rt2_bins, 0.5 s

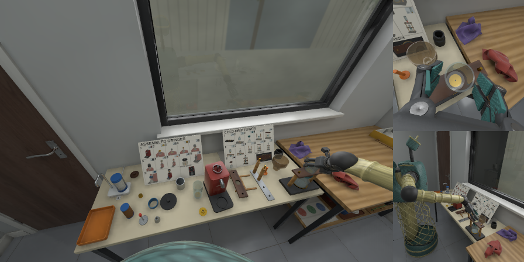R 806 -497 215, 59 -12 -80, -19 -98 0, 76. Base. Camera 135 24 840, 76 23 -60, 29 -96 0

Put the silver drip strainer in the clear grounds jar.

0 103 174 178 130 127 148 169 128 128 128
